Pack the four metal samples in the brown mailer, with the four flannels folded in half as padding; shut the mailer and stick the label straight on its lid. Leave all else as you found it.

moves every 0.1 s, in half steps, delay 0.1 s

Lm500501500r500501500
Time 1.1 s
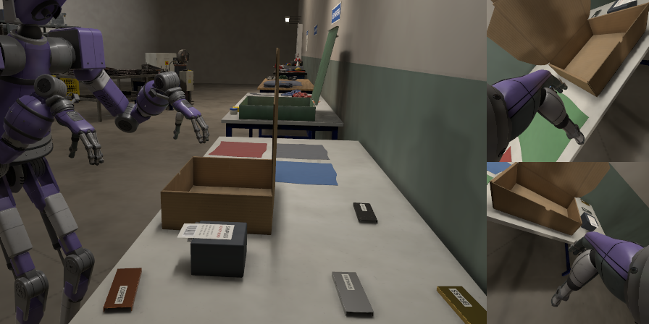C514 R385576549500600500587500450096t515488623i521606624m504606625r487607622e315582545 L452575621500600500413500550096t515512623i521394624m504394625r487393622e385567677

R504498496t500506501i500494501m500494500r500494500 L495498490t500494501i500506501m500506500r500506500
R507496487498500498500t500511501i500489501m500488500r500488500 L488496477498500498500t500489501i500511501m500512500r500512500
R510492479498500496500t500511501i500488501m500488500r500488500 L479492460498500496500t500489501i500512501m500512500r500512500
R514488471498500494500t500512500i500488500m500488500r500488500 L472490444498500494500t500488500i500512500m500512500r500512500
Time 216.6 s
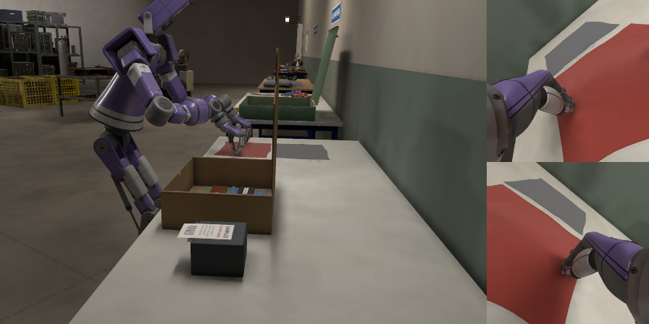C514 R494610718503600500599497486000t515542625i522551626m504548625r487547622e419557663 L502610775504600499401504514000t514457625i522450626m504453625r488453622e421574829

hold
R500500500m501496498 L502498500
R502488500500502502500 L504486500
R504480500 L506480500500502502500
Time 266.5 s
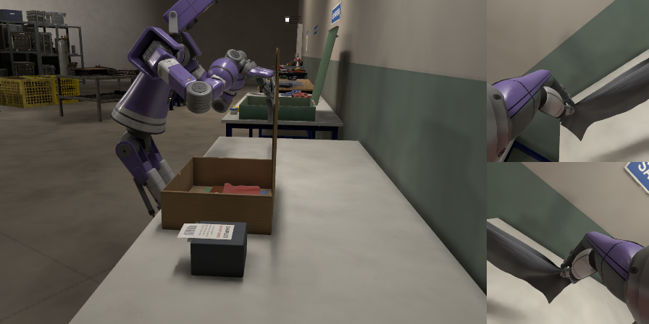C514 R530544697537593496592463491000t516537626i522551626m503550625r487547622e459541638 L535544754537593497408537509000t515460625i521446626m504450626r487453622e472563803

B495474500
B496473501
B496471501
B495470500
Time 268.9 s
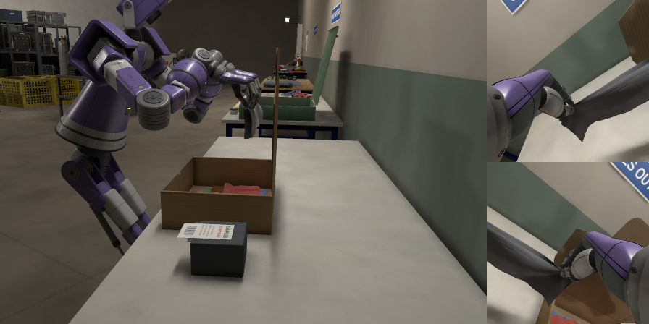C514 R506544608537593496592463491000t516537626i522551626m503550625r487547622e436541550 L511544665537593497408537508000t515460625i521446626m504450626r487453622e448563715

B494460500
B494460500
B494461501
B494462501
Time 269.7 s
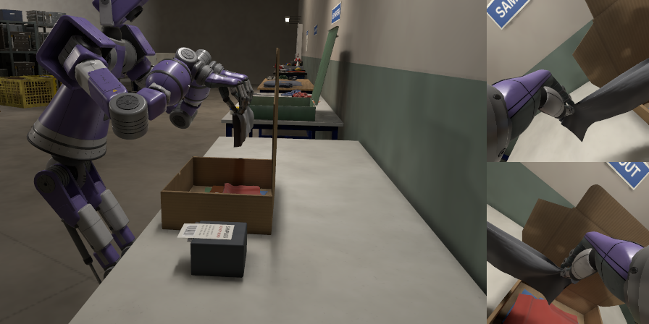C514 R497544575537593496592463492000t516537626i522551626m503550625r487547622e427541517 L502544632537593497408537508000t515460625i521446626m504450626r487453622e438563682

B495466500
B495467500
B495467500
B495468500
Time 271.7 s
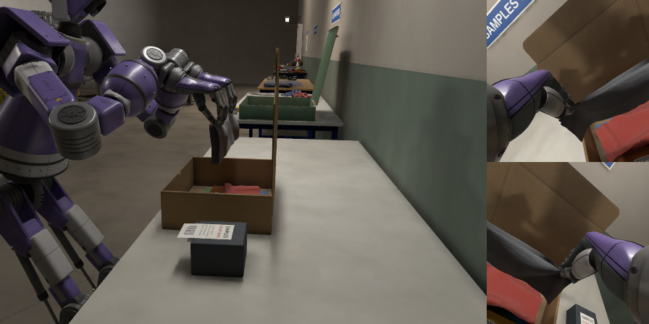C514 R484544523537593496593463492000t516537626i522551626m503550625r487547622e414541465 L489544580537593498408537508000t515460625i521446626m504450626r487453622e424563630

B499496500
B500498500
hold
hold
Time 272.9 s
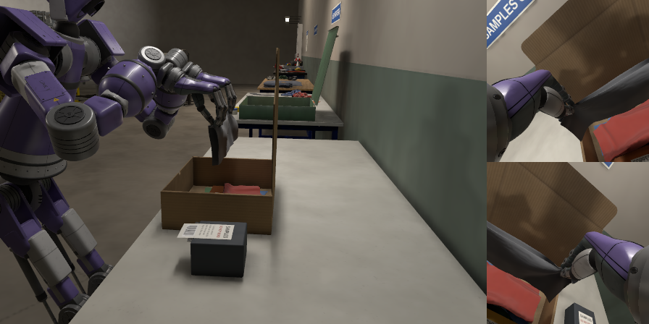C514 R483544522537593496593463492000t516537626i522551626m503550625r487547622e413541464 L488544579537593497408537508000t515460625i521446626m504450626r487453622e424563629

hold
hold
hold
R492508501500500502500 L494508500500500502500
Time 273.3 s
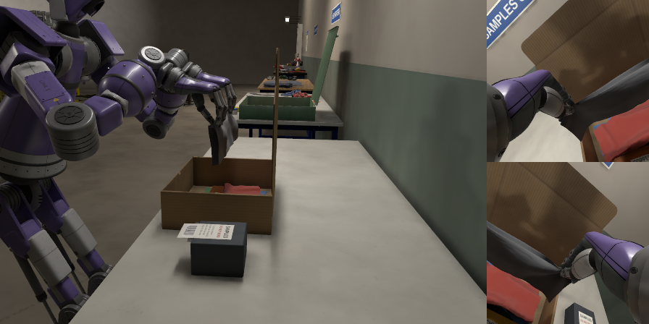C514 R483544522537593496593463492000t516537626i522551626m503550625r487547622e413541464 L488544579537593497408537508000t515460625i521446626m504450626r487453622e424563629

R484518501500500506500 L486518501500500506500
R478528502501500508500 L478528504501502508500
R472534502501502510500 L474534504501502510500
R470538502501502512500 L472538504501500512500
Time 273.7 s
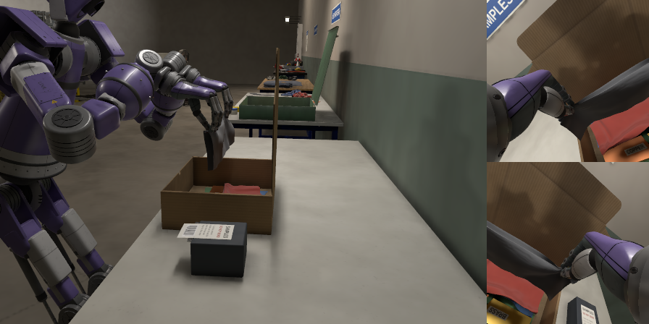C514 R480549522533594497594467492000t516537626i522551626m503550625r487547622e412542463 L484549579533594497406533509000t515460625i521446626m504450626r487453622e422564629

R470538502501500512500 L472538504501500512500
R470538502501500510500 L472538502501502510500
R470538504501502510500 L472538502501502510500
R468536504501500512500 L472536504501500512500
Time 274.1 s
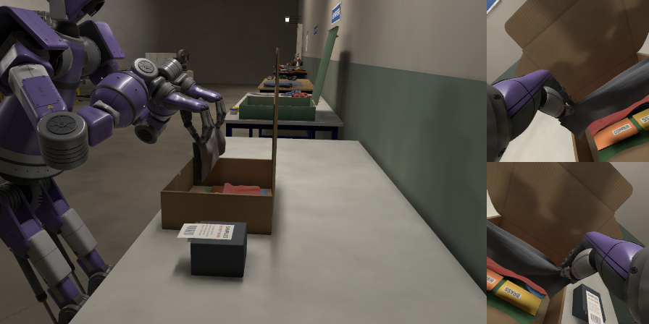C514 R472557523525597497596475491000t516537626i522551626m503550625r487547622e408546463 L478557580525597498404525510000t515460625i521446626m504450626r487453622e416568631

R470534504501500512500 L472536504501500512500
R470538502501500512500 L470536502501500512500
R468538502501500514500e485506493 L470536502501500514500
R468536502501500514500 L470536502501500514500
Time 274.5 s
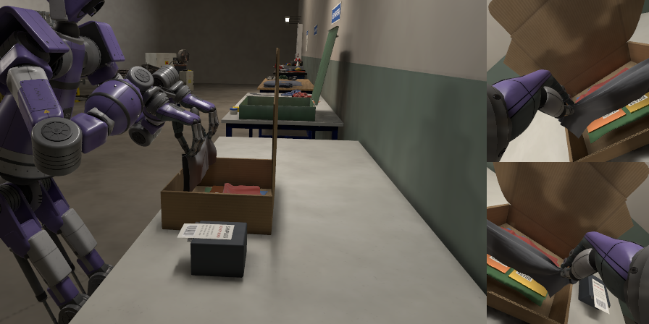C514 R464566524515599498598485490000t516537626i522551626m503550625r487547622e404549462 L470566581515599498402515510000t515460625i521446626m504450626r487453622e409571633

R470534502501500512500 L470536502501500514500
R472534504501500512500 L470534502501500512500
R474530502501500512500 L474530504501500510500
R480522502501500508500 L480522504501500508500
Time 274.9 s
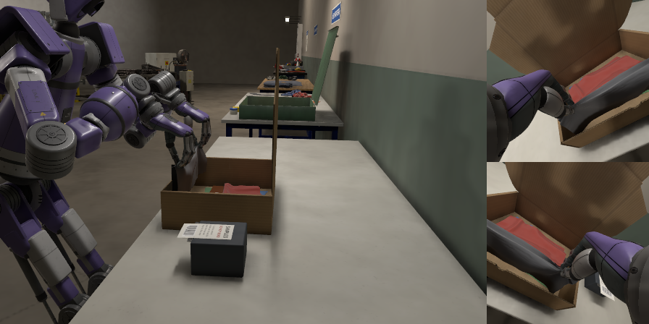C514 R458573524507600499599493490000t516537626i522551626m503550625r487547622e402550462 L464573582507600499401507510000t515460625i521446626m504450626r487453622e405573634

R488514501500500506500 L486516501500500506500
R494508500 L494508500
hold
hold
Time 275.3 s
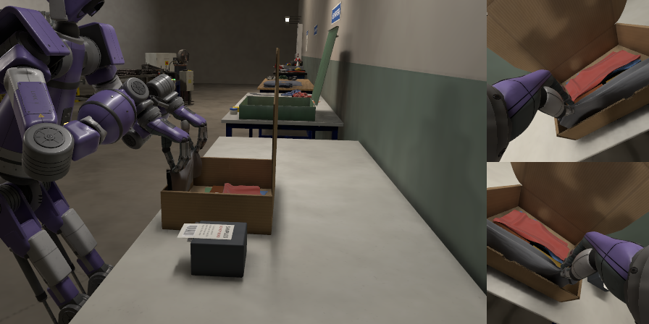C514 R456576525503600499599497490000t516537626i522551626m503550625r487547622e400552461 L462576582504600499401504510000t515460625i521446626m504450626r487453622e402574635

L500500500
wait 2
R508508501502500502500 L508508499502500502500
R516516501 L516516499502500504500
R526524498500500506500 L526524498500500506500
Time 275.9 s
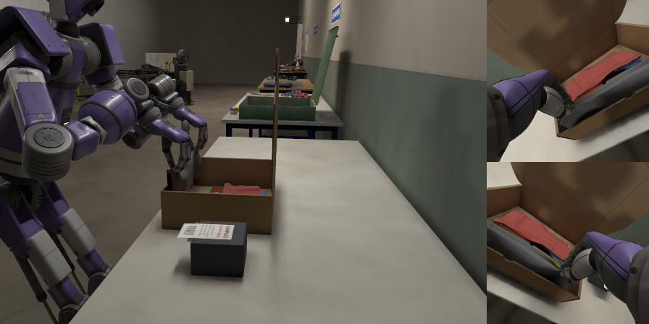C514 R457577525502600500599498490000t516537626i522551626m503550625r487547622e400552462 L463577582503600500401503510000t515460625i521446626m504450626r487453622e403574634

R532528498500500506500 L532528498501502508500
R534530497500502506500 L534530497501502508500
R534530495500500506500 L534530495500500506500
R534530497502500506500 L534530495500500506500
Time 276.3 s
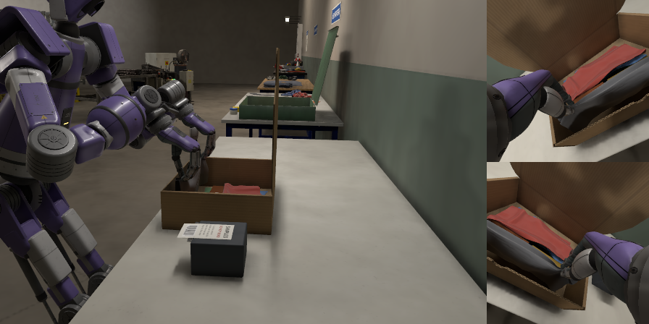C514 R464583524497600500599503490000t516537626i522551626m503550625r487547622e402553464 L469583581497600501401497511000t515460625i521446626m504450626r487453622e406573632

R534530497502500506500 L534528497500500506500e518494497
R536528495500500506500 L534528497500500506500
R536528497500500506500e517498511 L534530497500500506500
R536528497500500506500 L536528497500500506500
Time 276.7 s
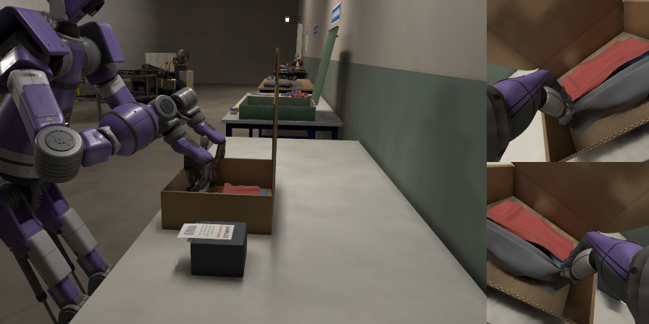C514 R470589524493600501599507490000t516537626i522551626m503550625r487547622e404554466 L476589581492600501401492510000t515460625i521447626m504450626r487453622e409572631

R536530495500500506500 L536530497500500506500
R534528497500500506500 L536528495500500504500
R534528495500500506500 L534528495500500506500
R532526498500500506500 L532526498500500506500
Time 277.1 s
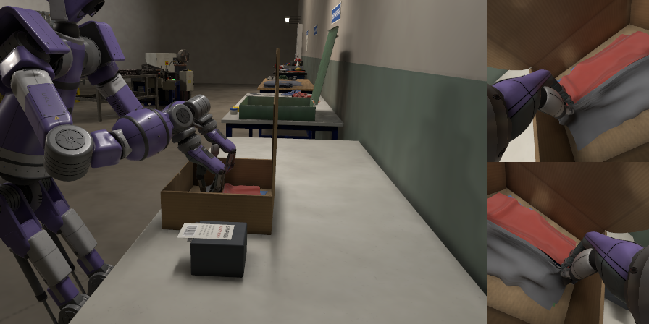C514 R479596523487599502599513490000t516537626i522551626m503550625r487547622e409554471 L484596580487599502401487511000t515460625i521447626m504450626r487453622e414571627

R530524498500500504500 L530524498500500504500
R524518498500500504500 L522518498500500504500
R516512497 L516512499
R508506499 L508506499
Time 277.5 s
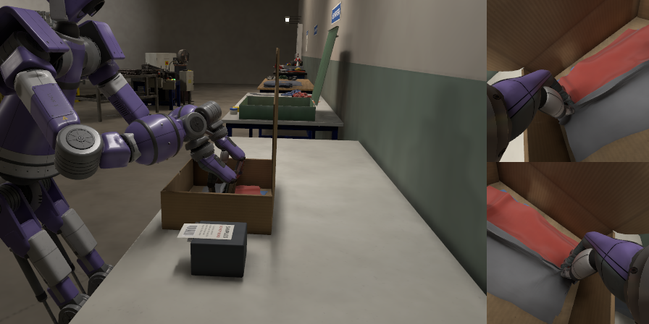C514 R484601522483599502598517490000t516537626i522551626m503550625r487547622e411554474 L490601579483598502402483511000t515460625i521447626m504450626r487453622e417570625

R502502500
hold
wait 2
Rt501519493m501496498 Lm500506497
Rt500510496i499498499m501503500r499507501 Lt501493497i500502499m500498499r499492501
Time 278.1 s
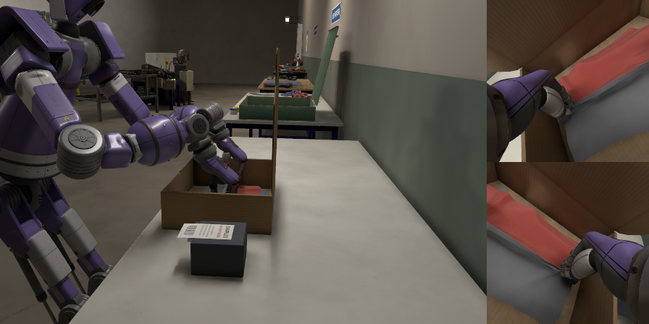C514 R485601522483599502598517490000t516537626i522551626m503550625r487547622e412554474 L491601579483599502402483511000t515460625i521447626m504450626r487453622e417569625

Rt499492499i499514501m500513500r499518502 Lt500510500i500487501m500487500r498479502
Rt499480499i500524500m500525501r499526501 Lt500522500i500474501m500478500r500473500
Rt499476500i499525500m500520500r501519500 Lt500525500i500478499r501481499
Rt500484500i500517498m500515500r502509498 Lt500517500m500485500r502492498
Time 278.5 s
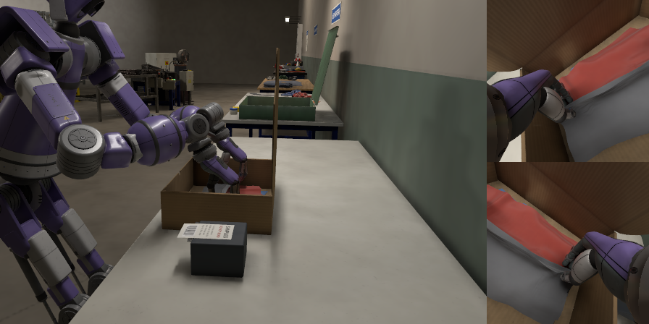C514 R485601522483599502598517490034t515522625i521571626m504571626r486571623e412554474 L491601579483599502402483511034t515477625i521426627m504431626r487428622e417569625

Rm500507500r501508499 Lm500491499r501493499
Ri500502499m500504500
hold
hold
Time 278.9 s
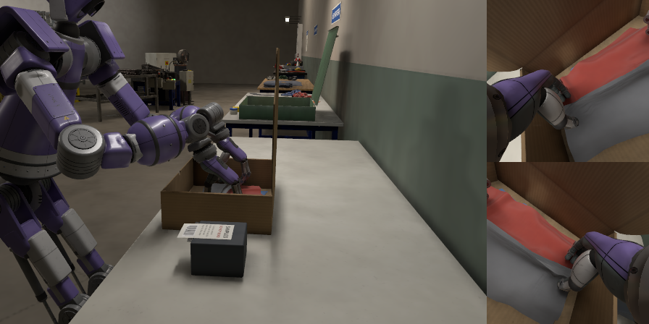C514 R485601522483599502598517490047t515516624i521578625m504578626r487578622e412554474 L491601579483599502402483511047t515484625i521422625m504422625r488422622e417569625

hold
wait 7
R500486500500500496500 L500486500500498498500
R500470498499500492500 L502468500500498494500
R498454496499500490500 L500452500499500488500
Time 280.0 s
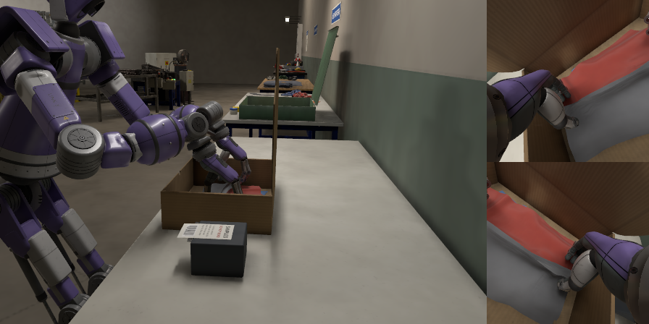C514 R485599522485599502598515490047t515516625i521578625m504578625r487578622e412554474 L491599579484599502402484510048t515485625i521422625m504422625r488421622e417569625

R496442498499500486500 L496442500499500484500
R490438501499500484500e496484478 L492440503497498484500
R486440501499500484500e494484478 L488440503497500484500
R486438501499500482500e493486483 L484438501499500484500
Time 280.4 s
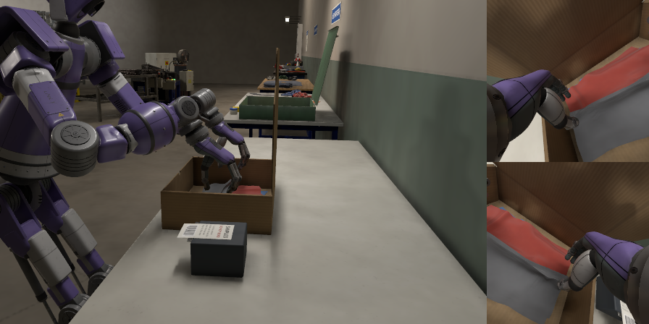C514 R484587522496600501599504490047t515516625i521578625m504578625r487578622e410551470 L490587579496600500401496509048t515485625i521422625m504422625r488421622e417569627

R484440501499500482500e495488484 L484440501499500484500
R484446501497500486500 L486446501499500484500
R486452501499500488500 L486452503499500486500
R490462501499500490500 L490460501499500488500
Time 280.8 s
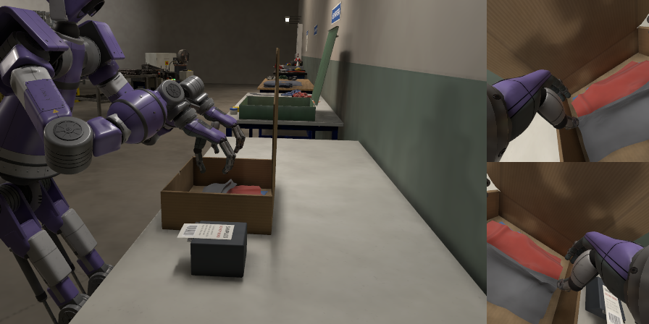C514 R481573522510599500599490490047t515516625i521578625m504578625r487578622e409548465 L487573580510599499401510510048t515485625i521422625m504422625r488421622e416569629

R492474501499500492500 L492474501499500492500
R498486500 L496486500
L500496500
hold
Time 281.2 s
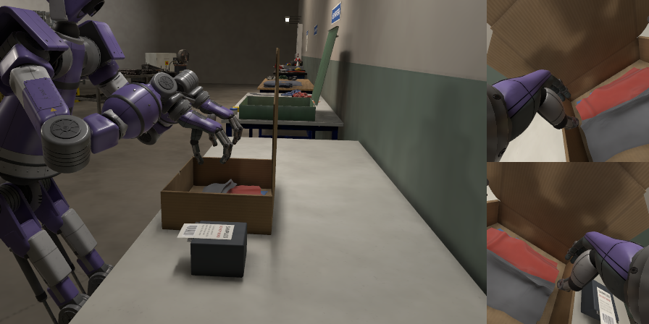C514 R480569522514599499599486490047t515516625i521578625m504578625r487578622e409548465 L486569580514599499401514509048t515485625i521422625m504422625r488421622e416569630

hold
R503492488504500500500 L507494511496500502500
R508484471510500501500 L516486525490500503500
R513480457514498503500 L523478536486502505500
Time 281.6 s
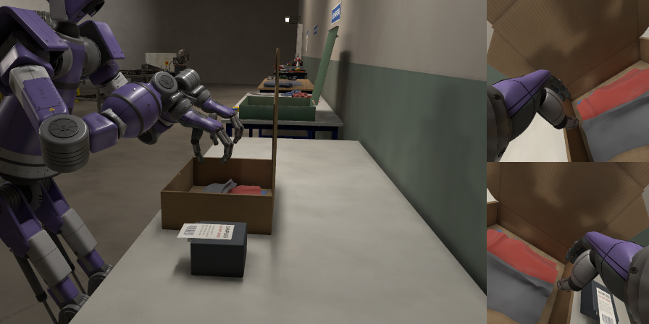C514 R481568520514599502599487490047t515516625i521578625m504578625r487578622e408547464 L487568581513599496401513509048t515485625i521422625m504422625r488421622e416568630

R518476446518498503500 L526474546482502505500
R520472442520500502500 L528472550480502506500
R518472442520500502500 L530472552480502506500
R518470442520498502500 L530472552481500508500
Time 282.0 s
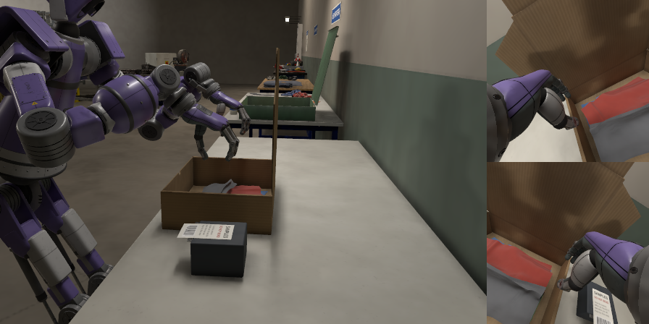C514 R484562509511598515599490489047t515516625i521578625m504578625r487578622e403543456 L493562591508598483401510509048t515485625i521422625m504422625r488421622e418566635

R520472442520498502500 L530472550481500508500
R520472442520498500500e480472475 L530472552482502505500
R518472442518500501500 L530472552482502505500
R520472442518500503500 L528474550480500506500
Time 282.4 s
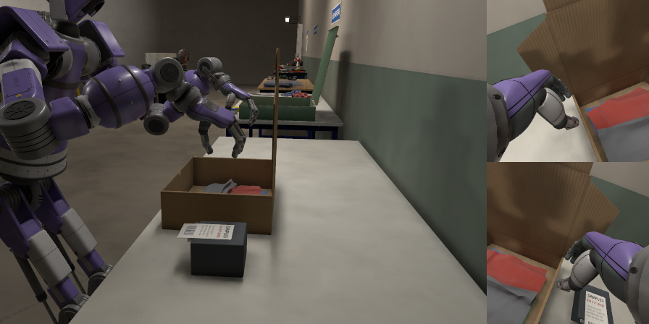C514 R489555496510594532599494489047t515516625i521578625m504578625r487578622e397536449 L500555603502594467401506509048t515485625i521422625m504422625r488421622e422560640

R520472444520498502500 L530474550480500506500
R522472444520498502500 L532474548482502505500
R524472444518500503500 L534472548482502505500
R526474448516500501500 L536474545484500505500
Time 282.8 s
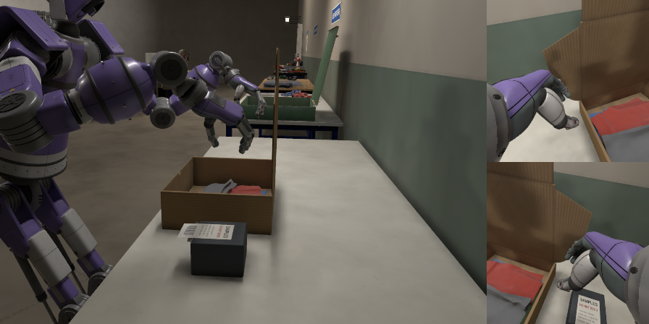C514 R493549484507589545599498489047t515516625i521578625m504578625r487578622e397533448 L507549613497589454401502510048t515485625i521422625m504422625r488421622e426554643

R530474450516500501500 L539472543486500505500
R534474453514498503500 L545474537488500503500
R541476457510500501500 L551474532490500503500
R550478468504500500500 L554478522494500502500
